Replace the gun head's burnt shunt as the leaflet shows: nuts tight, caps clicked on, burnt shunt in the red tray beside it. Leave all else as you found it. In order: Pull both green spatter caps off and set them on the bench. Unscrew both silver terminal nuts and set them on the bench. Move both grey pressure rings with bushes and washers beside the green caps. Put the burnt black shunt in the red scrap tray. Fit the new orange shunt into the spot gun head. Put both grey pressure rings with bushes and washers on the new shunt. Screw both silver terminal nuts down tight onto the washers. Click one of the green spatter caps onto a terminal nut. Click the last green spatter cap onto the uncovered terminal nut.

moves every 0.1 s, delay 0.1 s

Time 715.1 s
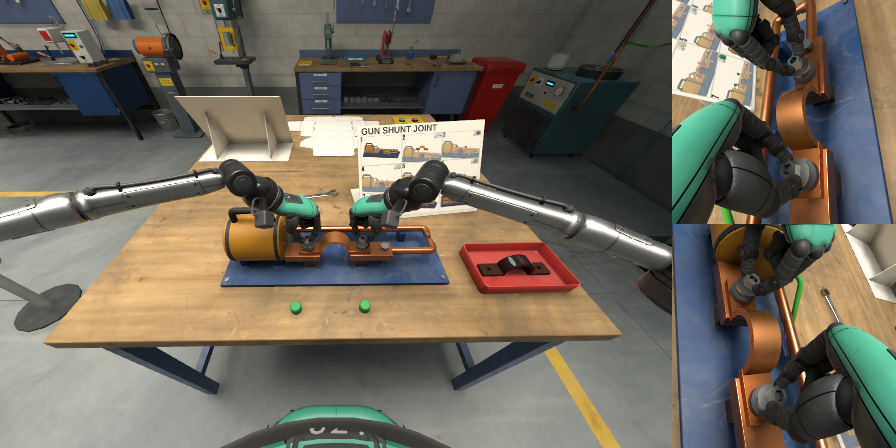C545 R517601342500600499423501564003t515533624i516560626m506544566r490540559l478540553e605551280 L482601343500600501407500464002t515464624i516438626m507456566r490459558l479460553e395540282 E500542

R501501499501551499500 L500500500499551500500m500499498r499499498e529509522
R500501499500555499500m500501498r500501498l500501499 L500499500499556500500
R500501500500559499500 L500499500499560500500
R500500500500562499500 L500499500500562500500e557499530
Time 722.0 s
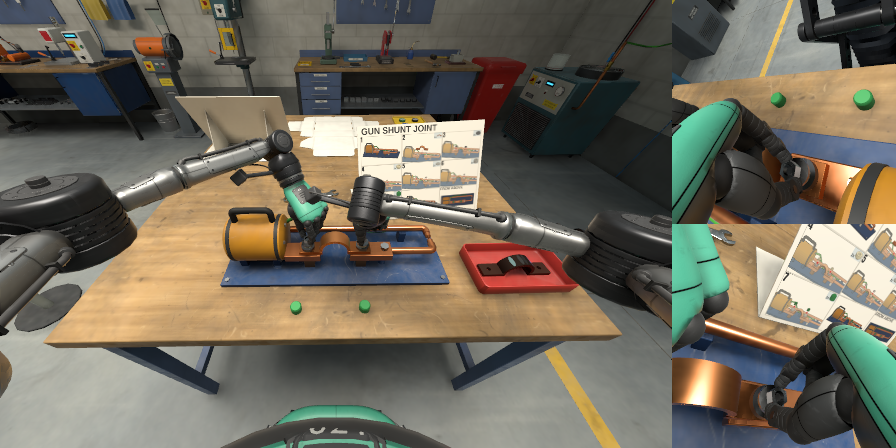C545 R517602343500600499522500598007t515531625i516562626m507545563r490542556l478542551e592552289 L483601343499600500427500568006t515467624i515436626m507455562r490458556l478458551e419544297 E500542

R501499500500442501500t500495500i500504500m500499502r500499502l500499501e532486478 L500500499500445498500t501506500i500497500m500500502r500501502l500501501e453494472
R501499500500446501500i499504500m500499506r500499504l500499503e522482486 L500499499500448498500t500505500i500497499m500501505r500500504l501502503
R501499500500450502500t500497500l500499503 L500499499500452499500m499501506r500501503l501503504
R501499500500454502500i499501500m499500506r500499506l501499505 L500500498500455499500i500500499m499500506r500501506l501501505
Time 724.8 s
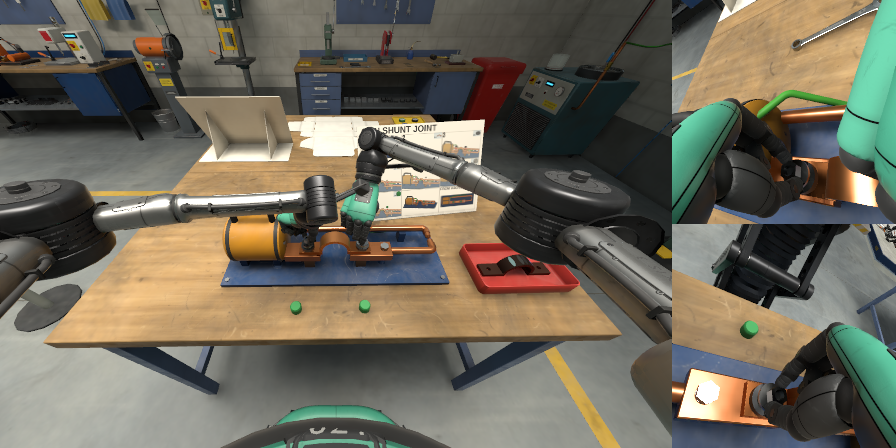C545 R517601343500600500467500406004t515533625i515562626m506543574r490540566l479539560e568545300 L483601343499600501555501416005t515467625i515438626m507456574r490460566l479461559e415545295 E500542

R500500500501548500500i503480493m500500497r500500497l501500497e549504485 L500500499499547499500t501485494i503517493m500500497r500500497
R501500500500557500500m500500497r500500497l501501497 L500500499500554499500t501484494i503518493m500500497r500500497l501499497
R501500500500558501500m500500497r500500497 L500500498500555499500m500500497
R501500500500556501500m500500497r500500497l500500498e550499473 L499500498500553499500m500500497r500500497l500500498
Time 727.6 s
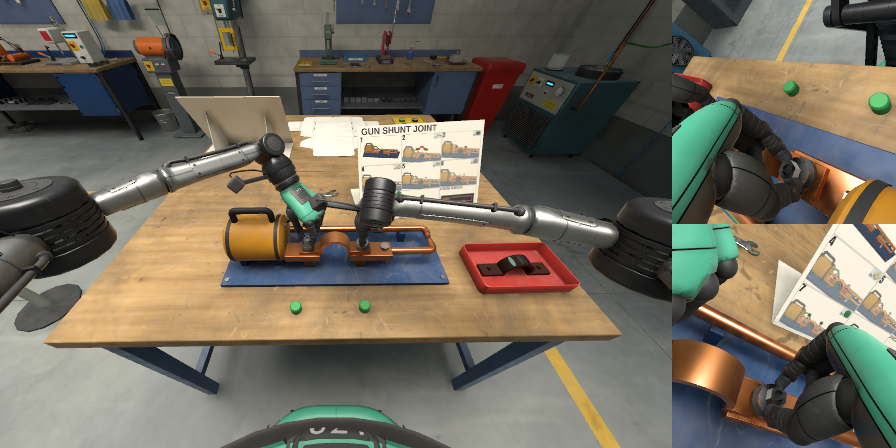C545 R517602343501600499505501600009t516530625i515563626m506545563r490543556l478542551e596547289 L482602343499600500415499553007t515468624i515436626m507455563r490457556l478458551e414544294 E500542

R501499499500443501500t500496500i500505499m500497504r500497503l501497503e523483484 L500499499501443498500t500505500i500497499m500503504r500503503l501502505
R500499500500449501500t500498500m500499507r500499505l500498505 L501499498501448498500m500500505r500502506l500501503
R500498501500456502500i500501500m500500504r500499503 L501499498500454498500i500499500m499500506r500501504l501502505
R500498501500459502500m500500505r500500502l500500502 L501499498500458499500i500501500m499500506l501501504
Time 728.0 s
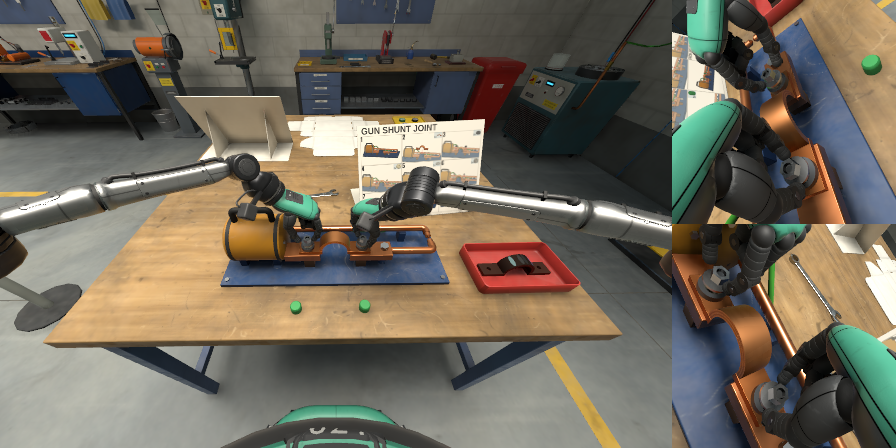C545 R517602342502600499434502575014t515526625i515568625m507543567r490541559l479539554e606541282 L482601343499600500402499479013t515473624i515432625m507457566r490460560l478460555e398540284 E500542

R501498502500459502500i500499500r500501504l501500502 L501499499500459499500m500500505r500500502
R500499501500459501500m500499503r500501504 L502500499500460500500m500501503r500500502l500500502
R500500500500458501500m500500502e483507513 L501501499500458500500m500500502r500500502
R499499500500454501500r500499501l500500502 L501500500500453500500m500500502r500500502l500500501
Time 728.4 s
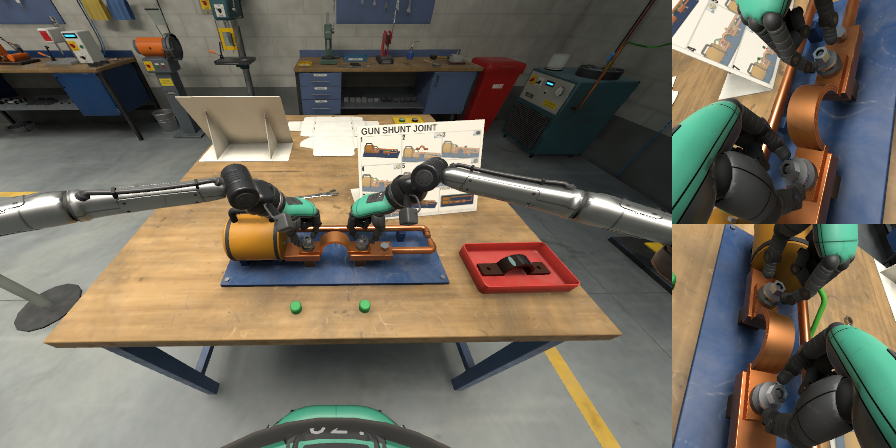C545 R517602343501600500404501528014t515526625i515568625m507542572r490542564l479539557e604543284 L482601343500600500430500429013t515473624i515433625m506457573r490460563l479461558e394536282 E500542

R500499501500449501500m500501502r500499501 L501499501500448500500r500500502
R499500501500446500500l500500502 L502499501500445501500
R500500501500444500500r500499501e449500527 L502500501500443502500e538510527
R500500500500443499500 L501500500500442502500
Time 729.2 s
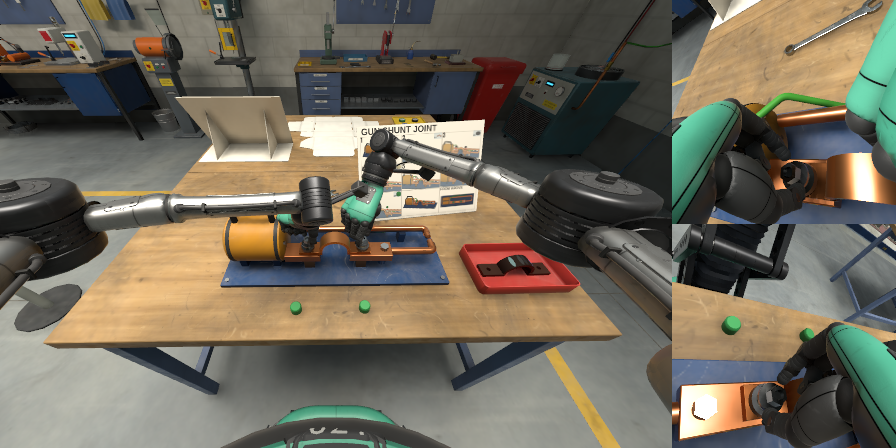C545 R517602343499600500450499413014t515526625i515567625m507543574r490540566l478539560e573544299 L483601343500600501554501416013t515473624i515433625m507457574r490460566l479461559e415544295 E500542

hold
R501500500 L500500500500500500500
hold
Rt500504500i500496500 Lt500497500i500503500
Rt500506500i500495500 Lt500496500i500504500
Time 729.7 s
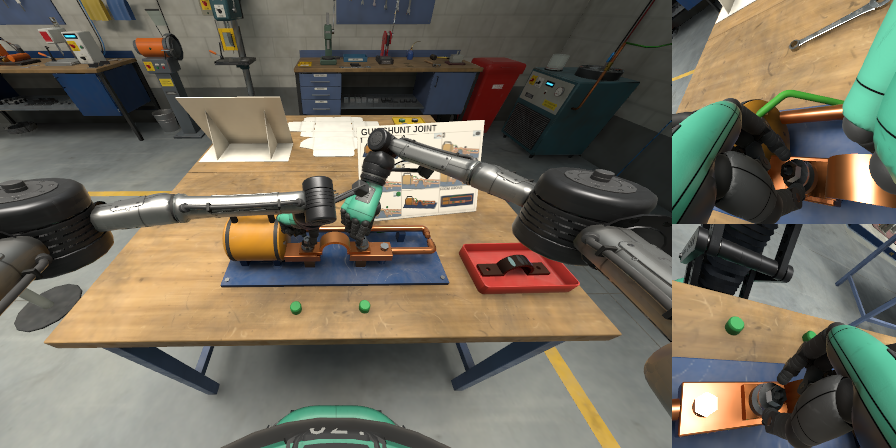C545 R517602343500600500451500413014t515526625i515567625m507543574r490540566l478539560e573544300 L483601343500600501556501417013t515473624i515433625m507457574r490460566l479461559e416544295 E500542

R501500500i500495500 L500499500i500504500
Rt499505500i500495500 Lt500497500i500504500
R501500500500501500500t500505500i500499500 L500499500500501500500t499497500i500504500
R500500500500503500500t500505500 L500500500500502500500i500505500
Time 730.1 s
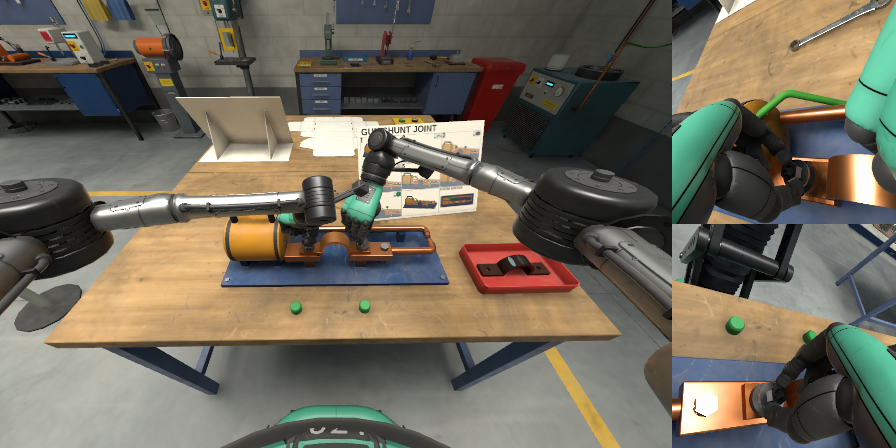C545 R517602343500600500451500413006t515532625i515563626m507543574r490540566l478539560e573544300 L483601343500600500556501417007t515469624i515437625m507457574r490460566l479461559e416544295 E500542

R500500500500505500500t500502499i501495499 L500500500500505500500t500497500i500500499
R500500499500511500500t501507497i502488497m500500499r500500499l501500499 L500500499500512500500t501497499i501505498
R500500499500521500500t501513495i502482494m500500497r500500497l501500497 L500500499500522500500t501491497i502511496m500500497r500500498l500500498e481493492
R500501500500539500500t502517494i503481493 L500500499499539500500t501485495i503517495r500500497l501500497
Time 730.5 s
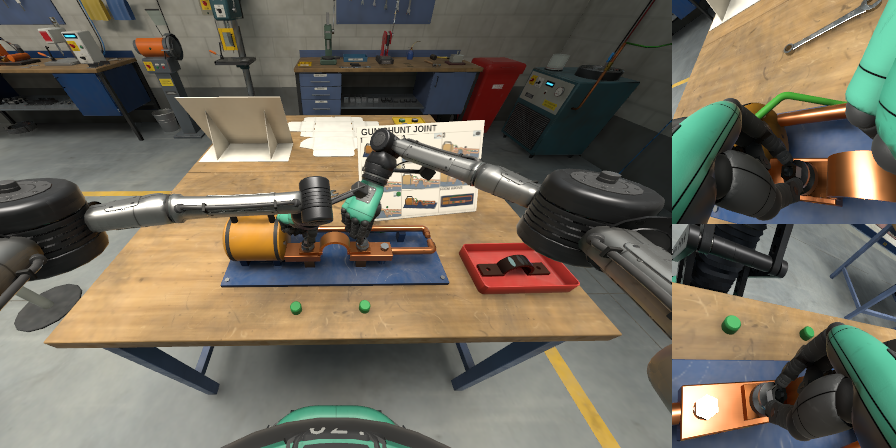C545 R517602343500600500445500417004t515534624i516562626m507543574r490540566l479539559e575544299 L483601343500600500549501413005t515468624i515438625m507457575r490460566l479461559e414544294 E500542

R501500500500554500500m500500497r500500497l501500497e552500479 L500500499499554499500t501485495m500500497e459489476
R501500500500561500500i503483494m500500497r500500497l501500498 L500500498500561499500m500500497r500500497l501499497
R501500500500560500500m500500497l500500498 L499500498500560498500i502516494m500500497r500500497e467489475
R501500500501552501500m500500497r500500497l500500498 L499500498500553498500m500500497l500500498e478486482
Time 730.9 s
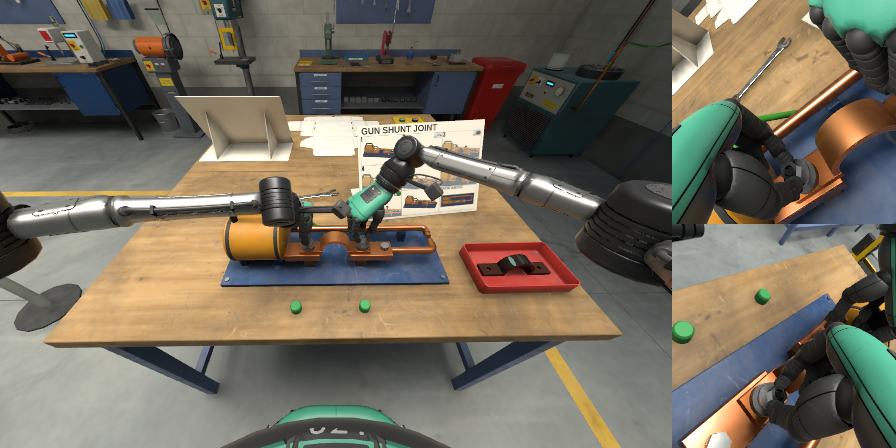C545 R517602343501600500405501468003t515535624i516561625m507543570r490540562l479539556e593544292 L483601344499600500485500401003t516466624i516439625m507456571r490460562l479460556e400539287 E500542

R501500500501545501500 L499500498500546498500m500500497r500500497l500500498
R501500500501542501500m500500497r500501497l500501498 L499500499500542499500
R501500500500541501500 L499500499500541499500m500500497r500499497l500499498
R500500500500540500500m500500497l500501498 L499500500500540499500
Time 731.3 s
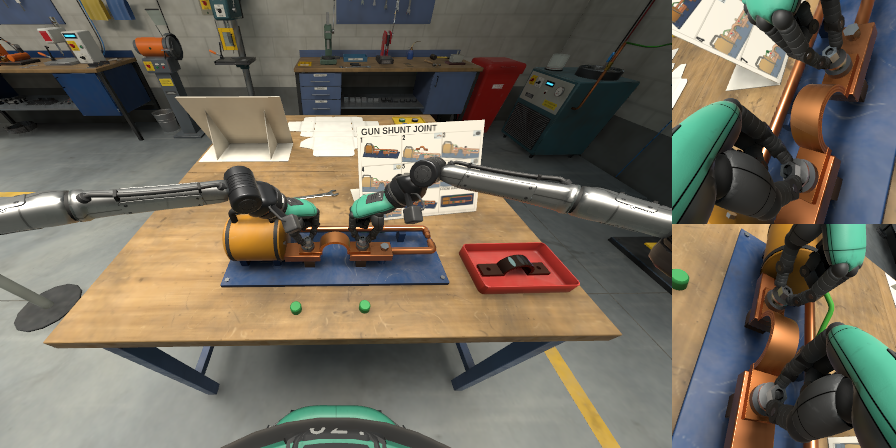C545 R517602342501600500406501533003t515534624i516561625m507544567r490540559l479539553e604540284 L482602343500600500426500433003t515465623i515439626m507456567r491460559l479460553e394536282 E500542

R500501500500540500500r500501498 L499500500500540500500t501488496m500500497l500499498e509516507
R500500500501543500500 L499500500500543500500m500499498r499499499e517524512
R500500500501546500500m500501499r499501499l500501499 L499500500499547500500
R500500501500551499500 L499500500499552500500
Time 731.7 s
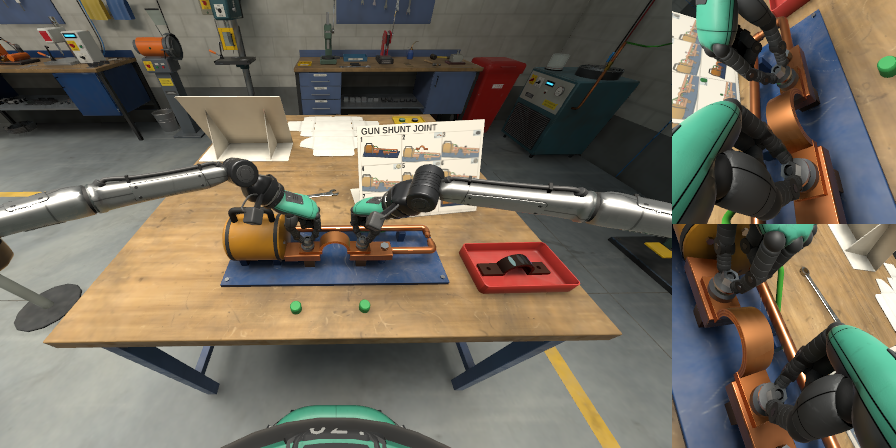C545 R517602342500600499438500579003t515535624i516561626m507544564r490541557l478540552e606538283 L482601343500600501401500484003t516465623i515439625m507456564r490459557l478459551e398541285 E500542

R500500501500556499500 L499500500499557501500m500499499r500498499
R500500501500560500500t502517494r500502499 L500499500499561501500
R500500501500562500500e455511526 L500499501499562501500e561493528
R500500500500549499500 L500499501499550500500
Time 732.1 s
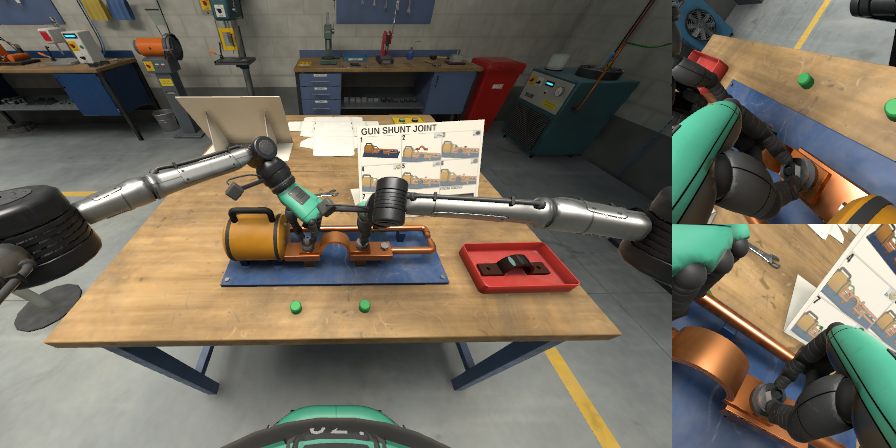C545 R517602343499600500509500600004t516534624i516560625m507545563r490542556l478541551e596542290 L483601343500600500418500557004t515465623i515439625m507455563r490457556l478459551e414546295 E500542

R499500500500526498500 L500498500500527501500
L499499500500508501500
hold
R500500500500500500500
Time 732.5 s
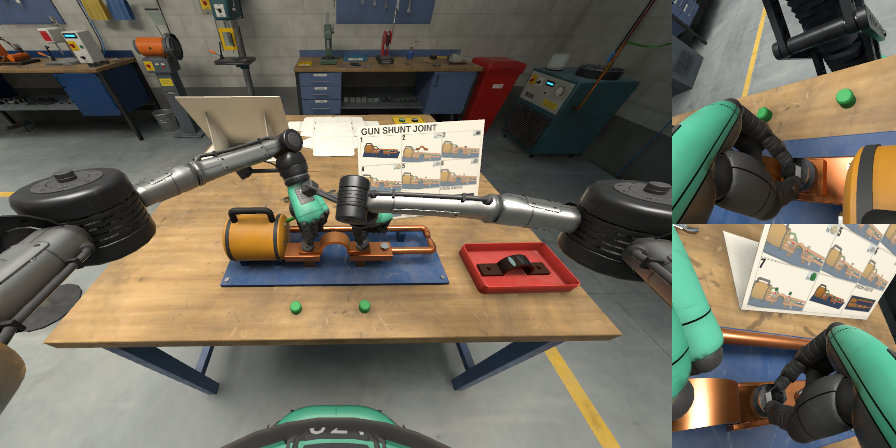C545 R517602343500600500551500586004t515533624i516560625m507545563r490543555l478541551e585545295 L483602343500600500452501587004t515466624i515439625m507455563r490457556l478459551e428544300 E500542

hold
hold
R500500500500499500500t502513496i502488496 L499499500500498500500t501490497i502513496
R500500500500495500500t500505499i500496499 L499499500500494500500t500497499i501505499
R500500500499476500500t500499500i500501500 L499500500501476500500t500501500i500499500e474500492
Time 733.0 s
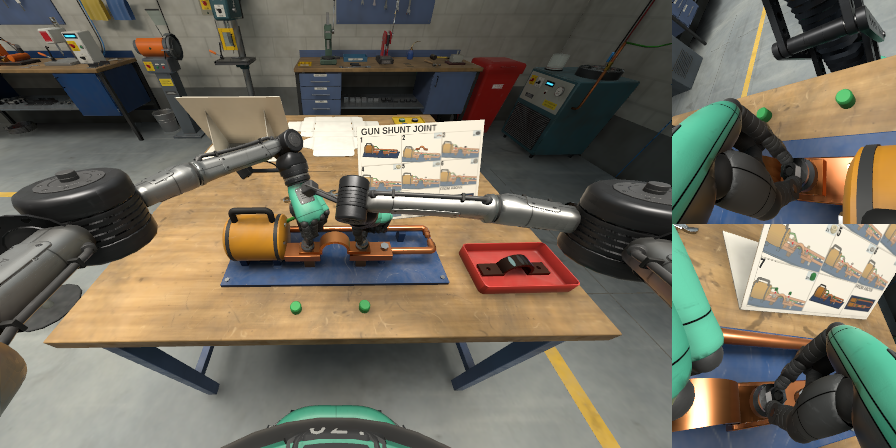C545 R517602343500600500551500586004t515533624i516560625m507545563r490543555l478541551e585545295 L483602343500600499451501587004t515466624i515439625m507455563r490457556l478459551e428544300 E500542

R500500500499456500500t500499500i500501500 L499500500501456500500i500499500
R501500500500445500500t500499500i500502500e542488477 L499500499500444500500t501502500i500498500e445500477
R501500499500443501500t500498500i500502500 L500500499500442499500t501503500i500499499
R501500499500444501500t499496500i500504500m500500502r500499501l500499501 L501499499500444498500t500504500i499498499
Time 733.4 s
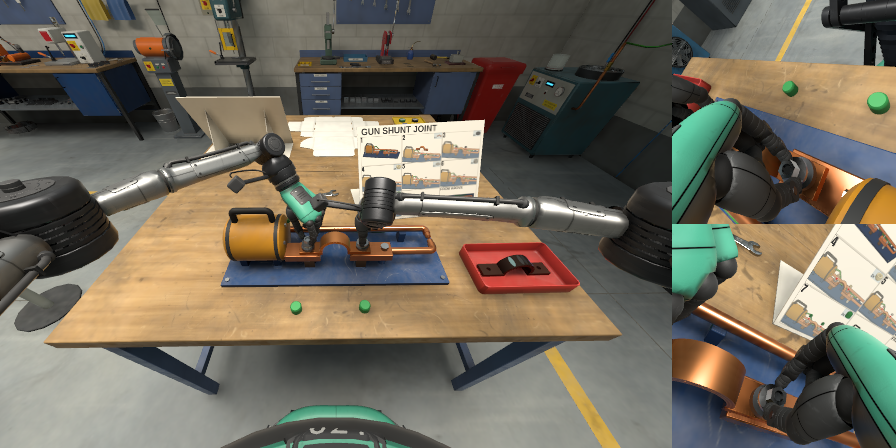C545 R517602343501600499504501600008t516531625i516563626m507545563r490543555l478541551e596542290 L482602343499600500416499554007t515467624i515435626m507455563r490457556l478459551e414544295 E500542

R500500499500447501500t499496499i500504499m500499505r500499502e521486484 L500499500501447498500e461491474
R500499500500451501500i499503500m499500506r500498506l501498505 L501499499501451498500
R500498501500455502500t499499500m499500506r500499504l501499504 L501498498501455498500t500501500m500500503r500501502l501502502
R500500501500458502500m500500506r500498506 L501499497500458498500t500501500m500502507r500502506l500502505
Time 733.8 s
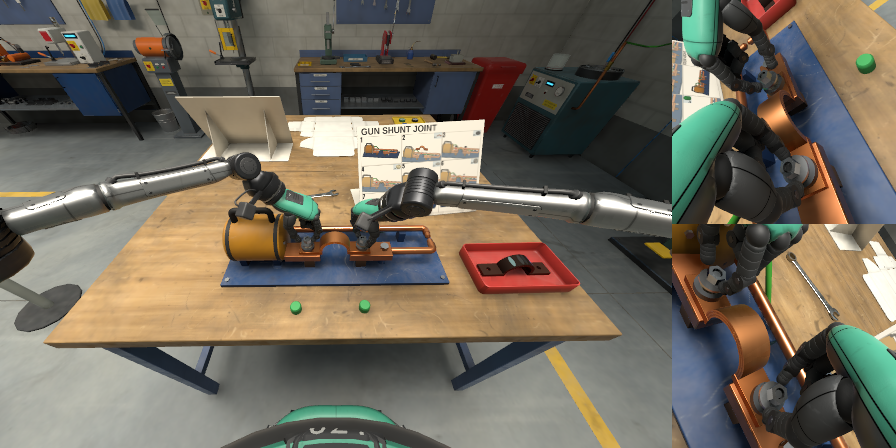C545 R517602342502600499436502577014t515527624i516567625m507544568r490542558l478540553e605537283 L482602344499600500401499484012t515471624i515433625m507455563r490457556l478459551e398541285 E500542

R500499501500458502500i500499500m500499504r500499505l500500502 L502499498500459499500t500502500r500501504
R500499500500457501500m500500502e489507509 L502499499500458500500i500501500m499501505r500501502l500500503
R500499500500456501500m500500501l500500502 L502500500500457500500r500500502l501500502
R499499501500453501500m500500501r500500501 L502500500500453500500t500500501m500500502
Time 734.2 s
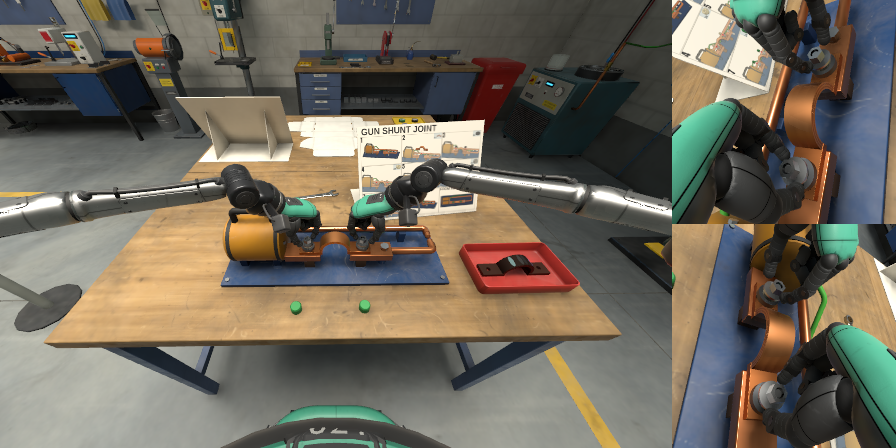C545 R517602343501600500404501528014t515526625i515567626m506543573r490540565l478539557e603538285 L482602343499600500427499432013t515472624i515433625m507457569r490459560l478461556e394537282 E500542

R499500500499449500500r500500501l500500502e466511522 L502499500500449500500t500500501m500500502r500500503l500500502
R499500500500445500500 L501499501501446500500m500500502l500500502
R499499501500443500500 L501500501501444501500m500500502r500500502
R500500500500442500500l501500501e443499524 L501500501500442501500m500500502r500500502l500500502e543510527
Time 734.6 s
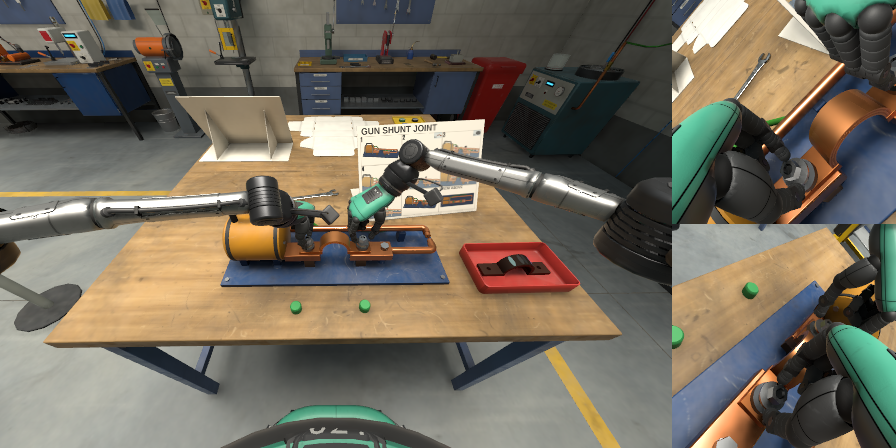C545 R517602343500600500408500460014t515526625i515567626m506543574r490540566l478539559e591542293 L482601343501600500487500401013t515473624i515433625m506457572r490459563l478461558e400540286 E500542

R500499500500446500500 L502499500500446501500
R500499500500464499500 L501499499500464502500r500501501
Lm500499501r500501501
R501499500500497498500
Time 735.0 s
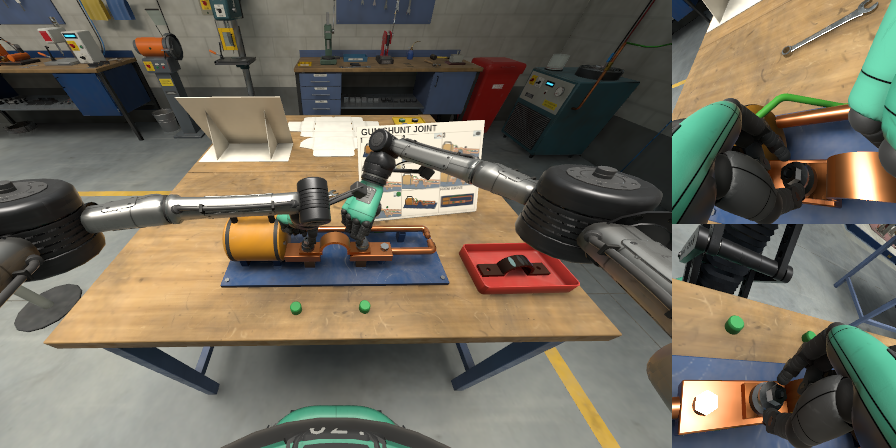C545 R517602343498600500455499411014t515526625i515567626m506543574r490540566l479539559e572543300 L483602343501600501553501415013t515473625i515433625m506457573r490459565l478461560e415544295 E500542

R500499500
hold
hold
hold
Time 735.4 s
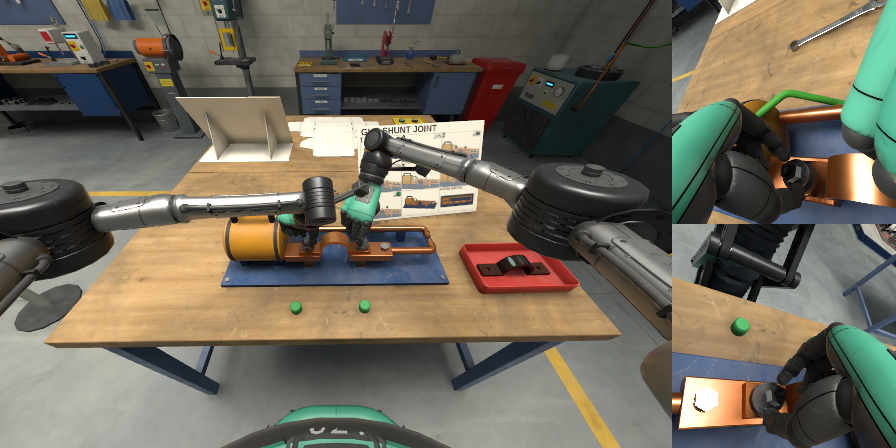C545 R517602343500600500457500409014t515526625i515567626m506543574r490540566l479539559e570542300 L483602343500600500555501417013t515473625i515433625m507456574r490460566l478461560e416544295 E500542

Rt500504500i500496500 Lt500497500i500502500
R500500499500501500500t500506500i500494500 L501499500500501500500t500494500i500504500
R500500499500502500500i500494500 L501499500500502500500i500505500
R501500500500505500500t500505500i500494500 L500499500500504500500t500495500i500505500
R501499500500510500500t500505500i500498500 L499500499500510500500t500495500i500505500
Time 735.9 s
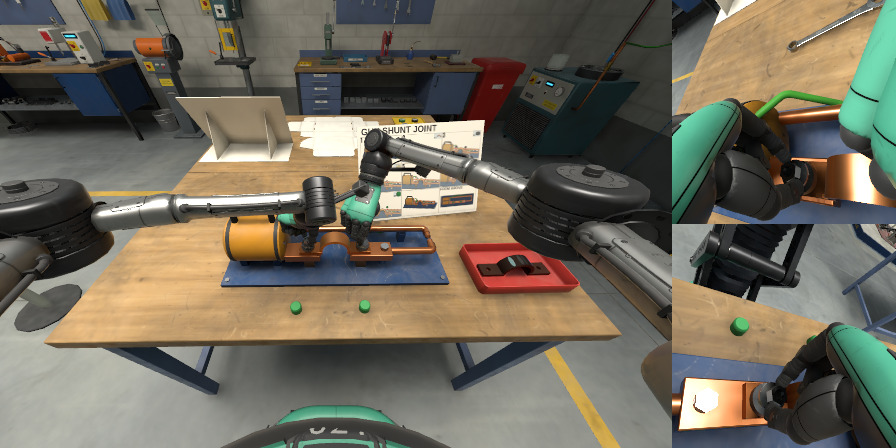C545 R517602343500600500456500410007t515531625i515563626m506543574r490540566l479539559e571543300 L483602343499600500554501416007t515468625i515437625m507456574r490460566l478461560e416544295 E500542

R501500500500519500500t500505500 L499500499500519499500t500497499i500503499
R500500500501536500500t501503499i501492498e537500489 L500501499499536499500t501491497i502508497m500500498r500500498l501500498e470492486
R500500500501552500500t502509497i502486496m500500498r500500498l500500499 L499501499499551499500t501485494i503515494m500500497r500500497
R500500500500561500500t502515494i503479493m500500497r500500497l500500497e557496475 L499500499500560499500t501483494i503516494m500500497l501500497e458488473
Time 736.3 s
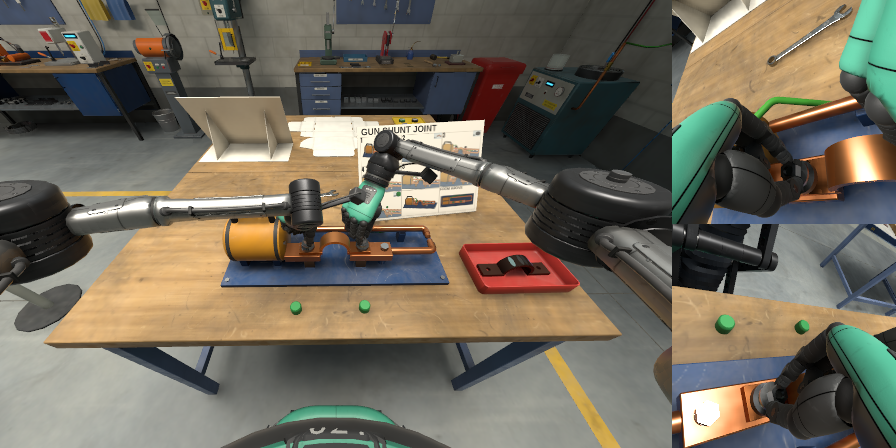C545 R517602343501600500433501425004t514534625i515563626m506543574r490540566l479539559e579543298 L483602343500600500530500404004t515467625i515438625m507456574r490460566l478461560e409543292 E500542

R501500500500562501500t502518493i504479492m500500497 L499499498500561499500m500500497r500500497
R501500500500555501500m500500497r500500497l501500497 L499499499500555499500m500500497r500500497l501500497e477485482
R501499500501547501500m500500497r500500497e529482481 L499499499500547498500t501486495i502517494m500500497r500500497
R501499500501543501500t502517494m500500497l501501498 L499499499500542498500m500500497r500500497l500500498
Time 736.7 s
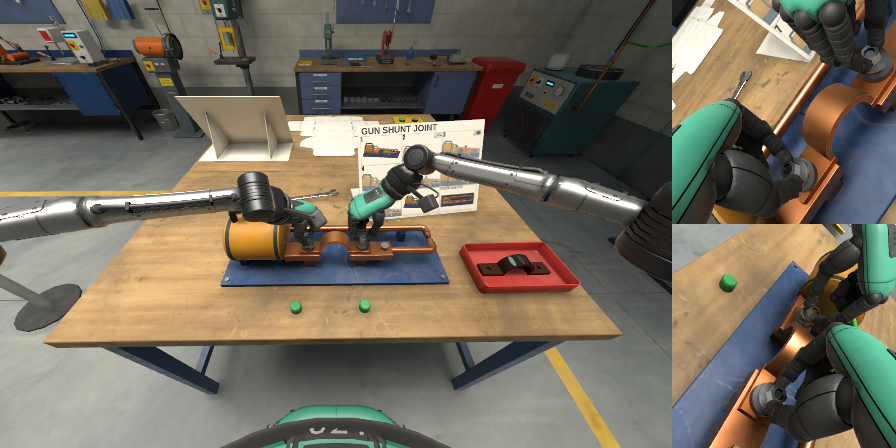C545 R517602343501600500400501497003t515534624i517561626m506543571r490540563l479539556e599540288 L483601343499600500451499413003t516465624i516438625m507456570r490460562l479461556e396538283 E500542

R500499500501541501500m500500497r500500497l500500498 L499499500501540498500m500500497r500500497l500500498
R500499499500539500500 L499499500501539499500
R500500499500538500500m500500497r500501497l500500498e505494496 L500499500500538499500m500500497r499499498l500499498
R500500499500540500500 L500499501500540500500e513522509
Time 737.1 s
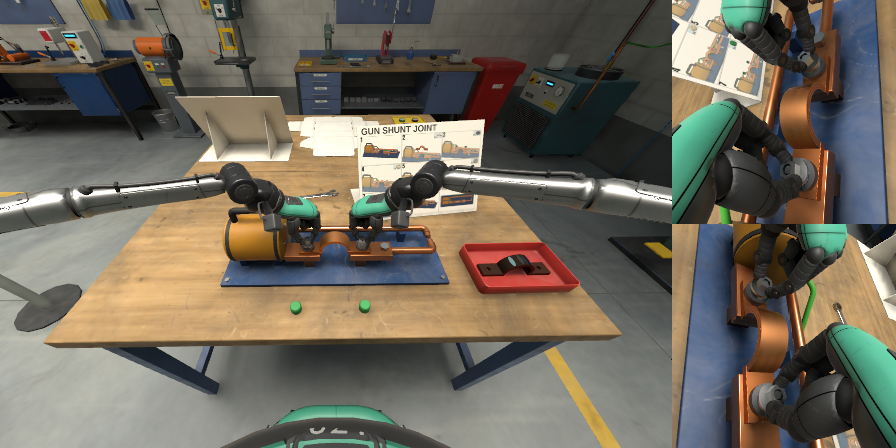C545 R517602343500600500415500552003t515534624i517560626m507544567r490540560l479540554e605533284 L482602343500600501412500453003t516464624i515438625m507456566r491460558l479461553e395537282 E500542

R500500500500543500500 L500499500500542500500
R500500500500545499500t504518494m500501498r499501498l500501499 L500499500499545500500t500486495m500499498r500499499l500499499
R500500500500551499500 L500499501499551500500
R500500500500558499500 L500499501500557500500
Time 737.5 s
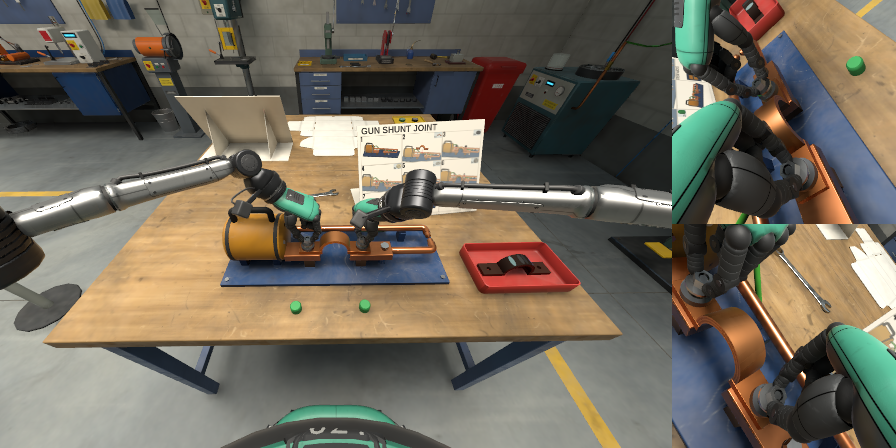C545 R517602342500600499457500590003t514534624i517560626m507544564r490541557l479540552e604534285 L482601343500600500400500509003t516465624i515438625m507455564r490459557l478459552e402544287 E500542

R499499500500563500500t504518494i502482493m500501499r500502499l500501499e458509527 L501499501500561500500i503518494r500498499l500499499e557498528
R499499500500561499500 L501498500500560501500e560490526
R499499500500542499500 L501498500500541501500
L500498500500518501500
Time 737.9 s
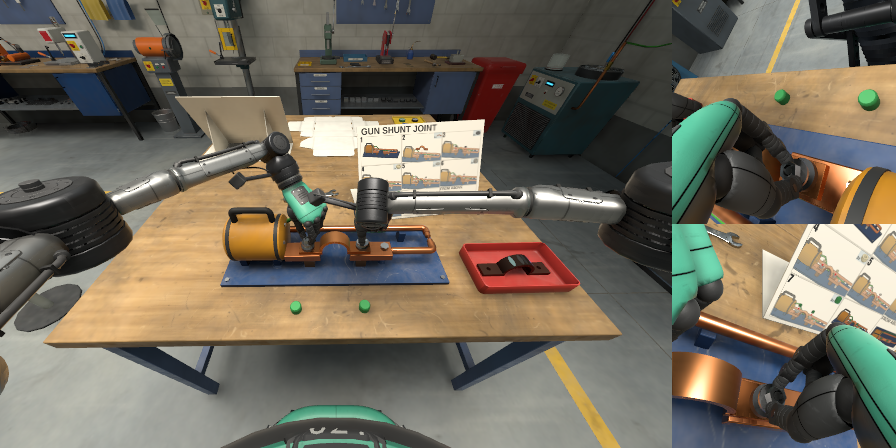C545 R517602343499600500537501593004t515533624i518559626m507545563r490543556l478542551e590538294 L483602343501600500438501578003t515465624i515439625m507455563r490457556l478458551e423544298 E500542

hold
hold
R499499500499500499500
Rt506519494i500483494
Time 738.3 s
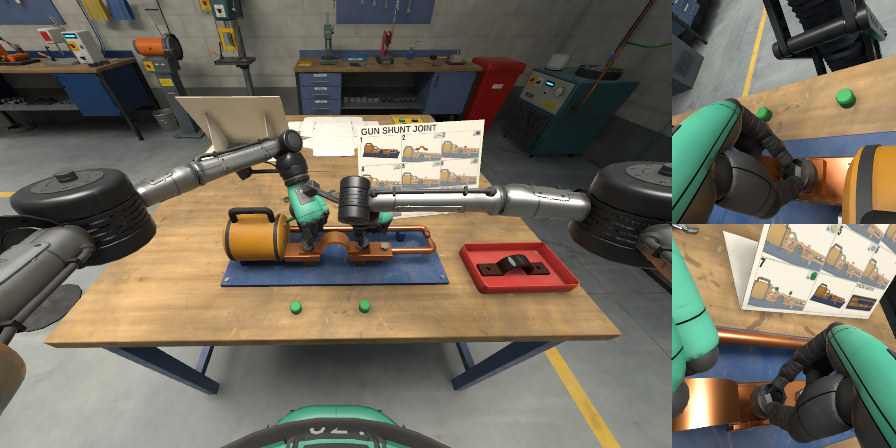C545 R517602343499600500551500586004t514533624i518559626m507545563r490543556l478542551e585539296 L483602343500600499451501587004t515466624i515439625m507455563r490457556l478458551e428544300 E500542

hold
L499497501
hold
hold
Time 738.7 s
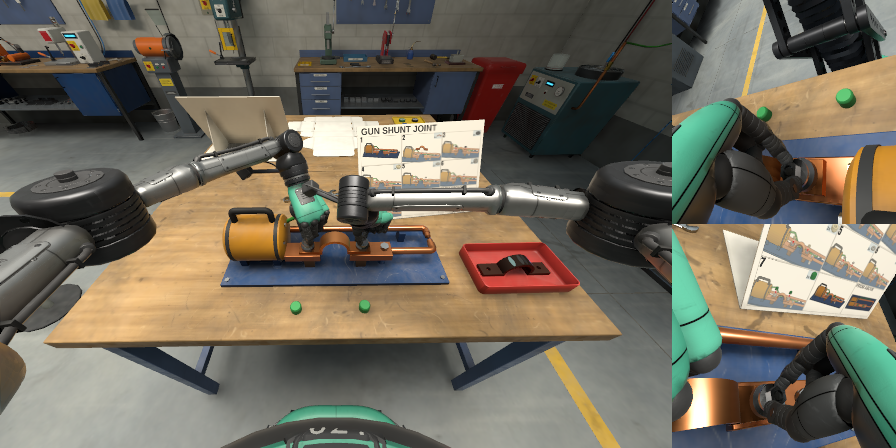C545 R517602343500600500551500586004t517533625i515560626m507545563r490543556l478542551e585539296 L483602343500600499451501587004t515466624i515439625m507455563r490457556l478458551e428544300 E500542

R499499500500499500500t502515495i502486495 L499498500500499500500t500488496i502514495
R499499500500495500500t501506499i501495499 L499498500500495500500t500495499i501505499
R499500501500477500500t500499500i500501500 L499498500500476500500t500501500i500499500
R500500501500457500500t500499500i500501500e533491483 L499498500501456500500t500501500i500499500e455502484
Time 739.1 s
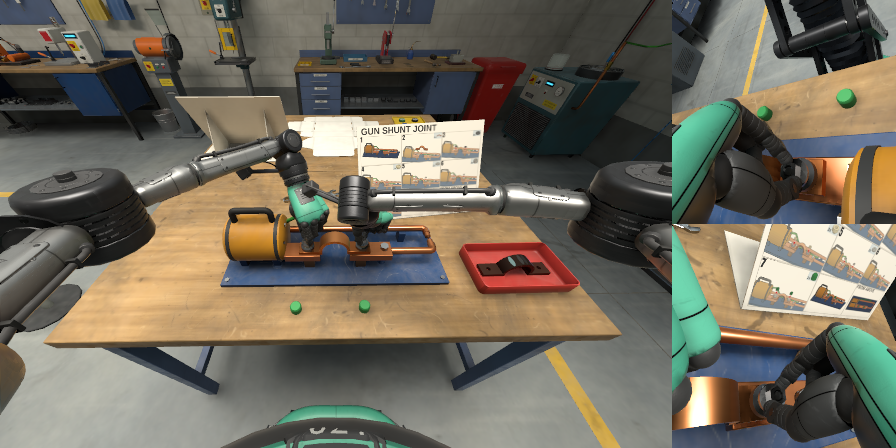C545 R517602343500600500549500587005t517533625i515560626m507545563r490543556l478542551e586539296 L483602343500600499449501586004t515466624i515438625m507455563r490457556l478458551e427544299 E500542

R500500499500445500500t500499500i500502500 L499499499500445500500t500502500i499499500
R501500498500443500500t500499500i500502500 L499500499500443499500t501503500i500499500e447497473
R502500499500445500500t499496499i499505499m500500501r500499501l500500501 L500500499500444499500t501504500i500497499
R502500500500448501500t498494499i499506499m500498504r500498504l500498504e519487485 L500500499500447499500
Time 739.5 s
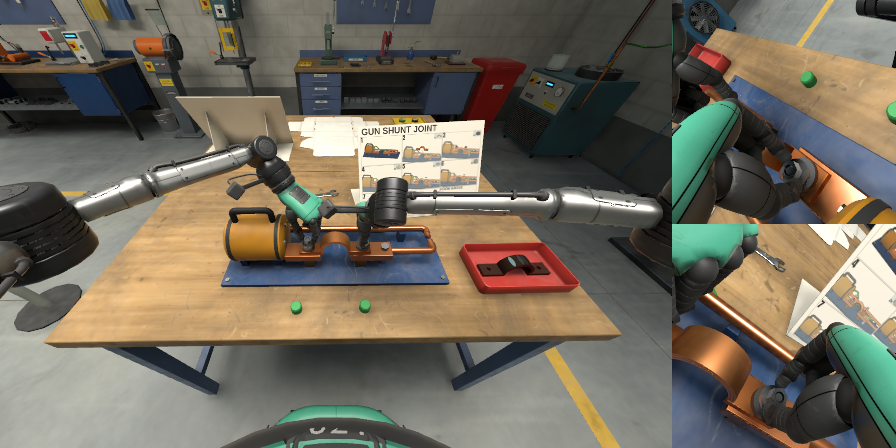C545 R517602343501600500485501599009t517530625i515563626m507545563r490543556l478542551e599536288 L483601343499600500407499535008t515468624i515435626m507455563r490457556l478458551e409544292 E500542

R501501500499452501500t498497499i499504499m500497506r500499503l500499503 L500500499500452498500t500502500
R500499500500456501500i500501500m500499505r500499506l501498505 L500500499501457498500t500502500i500500501m500501505r500502504l501502503e478485484
R500499500500459501500t499501500m500500503l500500503 L500500498501459499500i500501500m500502507r500501504l500501503
R501499501500460501500m500500502r500500504l500500503 L501500498500460500500i500501500m500502507r500502507l501502506e490490492
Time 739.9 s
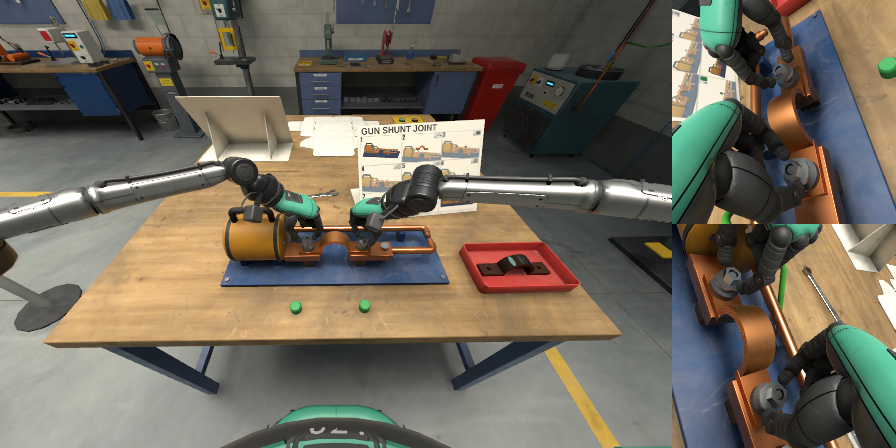C545 R517602342501600500426501567014t515526624i515568625m507543568r490541560l478540555e605532284 L482601344500600500405500468012t515471624i515432625m507455564r490458557l478459551e396539283 E500542

R501500500499460501500m500500502r500500502l500500502e493522505 L502500498499460500500t500501500m500502504l500501504
R500500500499459501500m500500502r500500502 L501501499499459500500m499501503r500500504
R500501499499455501500m500500502l501500501 L501500500500455500500m499500502r500500502l500500502
R499499500500450501500m500500502l501500501 L501500501501450501500r500500502
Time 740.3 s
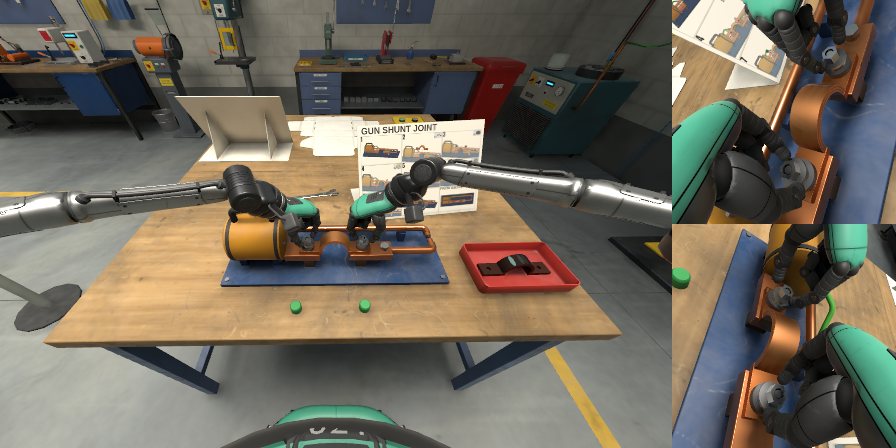C545 R517602343501600500402501518014t515526624i515567625m507543570r490541564l478540558e602538286 L482601343500600499436500423012t515473624i515433625m507458571r490459563l478460557e394537282 E500542

R499500500500446500500m499500502r500499501 L501500501500446501500m500499502
R500500501500444500500m499500502l500499501 L501499502500443501500r500500501l501500501
R500500500500443500500 L501500502500442501500r500500501e542509527
R500500500500444500500m500501502e443493522 L501500500500443502500m500499501
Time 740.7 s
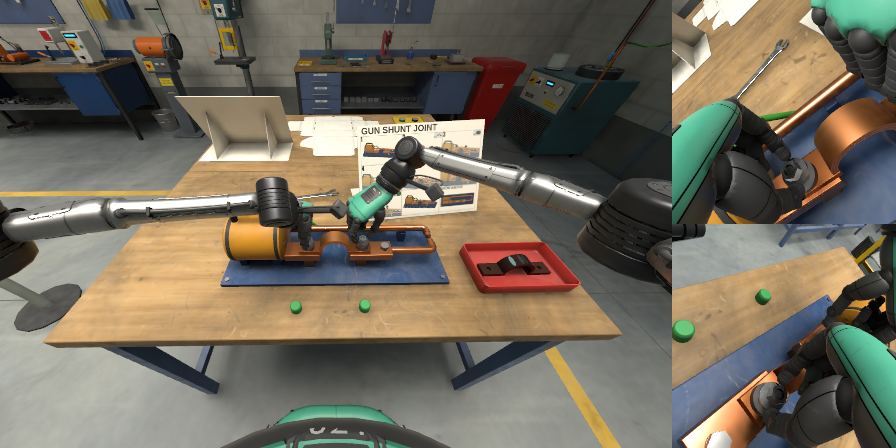C545 R517602343500600500414500448013t515527624i515567625m506543573r490540566l479539559e588544294 L483601343501600500504500400012t515473624i515433625m506457573r490459565l479460559e403541288 E500542

R500499500500460499500 L500499499500460502500m500499501
L500500498500481502500
R501499500500496498500
L500500499
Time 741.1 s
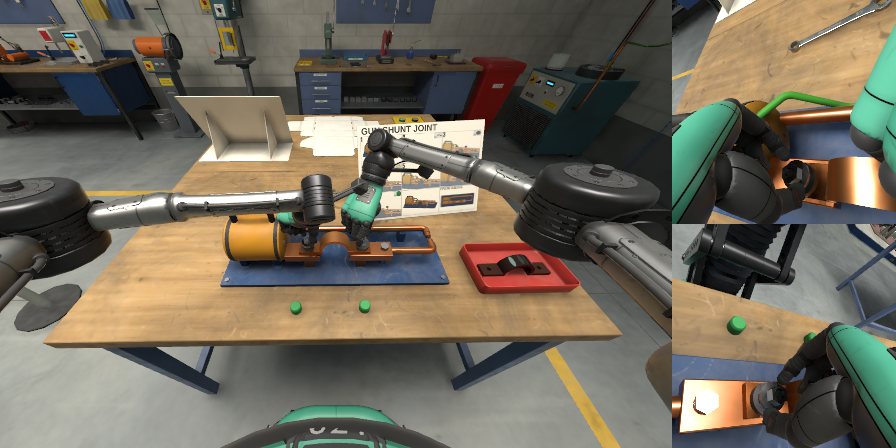C545 R517602343499600500454499411014t515527624i515567625m506543574r490540566l478539560e572542300 L483601343500600501556500417013t515473624i515433625m506457574r490460566l479460559e416544295 E500542

hold
R500500500
hold
L501501500
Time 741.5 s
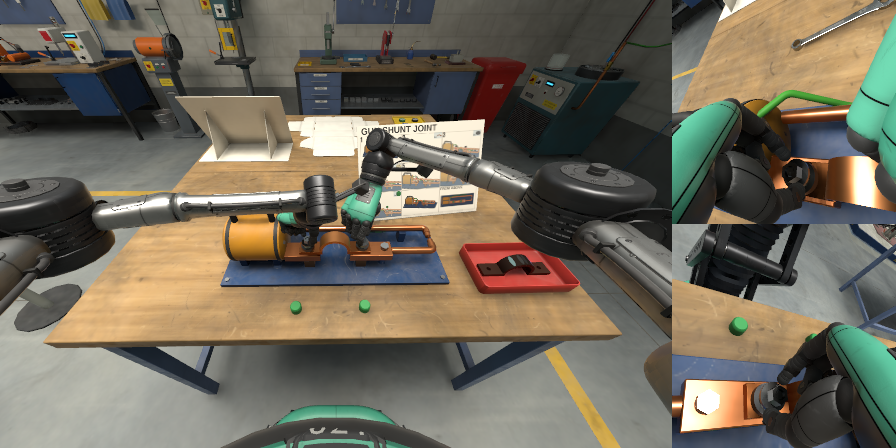C545 R517602343500600500454500411014t515527624i515567625m506543574r490540566l478539560e571542300 L483601343500600501557501418013t515473624i515433625m506456574r490459566l479460559e416544295 E500542

hold
L500501499
hold
hold
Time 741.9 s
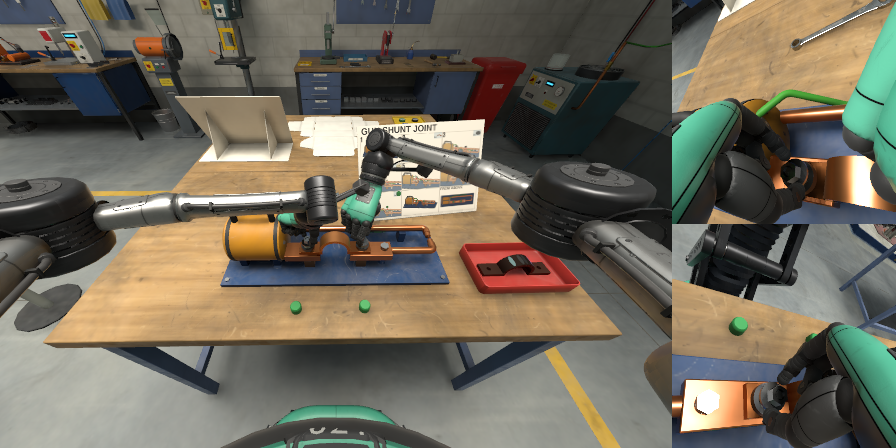C545 R517602343500600500454500411014t515527624i515567625m506543574r490540566l478539560e571542300 L483601343499600501557501418013t515473624i515433625m506456574r490459566l479460559e416544296 E500542

hold
Rt500504500i500495500 Lt500496500i500504500
hold
Rt500504500i500494500 Lt500496500i500505500
R499500500501501500500t500504500i501494500 L500499500500501500500t499496500i500505500
R499500500501502500500t500504500i500499500 L500499500500502500500i500505500
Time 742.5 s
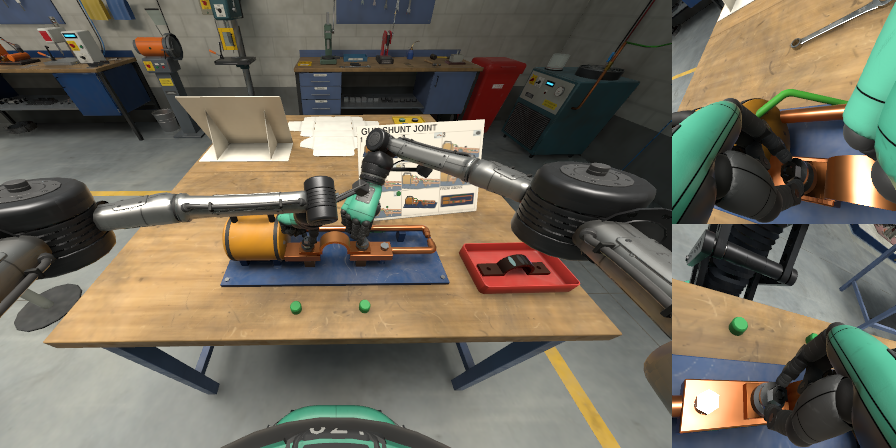C545 R517602343500600500454500411008t515530624i515563626m506543574r490540566l478539560e571542300 L483602343499600501557501418007t515469624i515437625m506456574r490459566l479460559e416544296 E500542

R500500500500504500500t500504500 L500499500500504500500t500496500i500500499
R501500500500510500500t500500499i501495499 L500500499500510500500t501495499i501506498
R500500500500519500500t501506498i502488497m500500498r500500499l501500499 L500500499500519500500t501489497i502513496m500500497r500500497l500500498
R500500500500536500500t501512496i502482494m500500497r500500497l501500497e537501487 L500500499499536499500t501485494i503518494
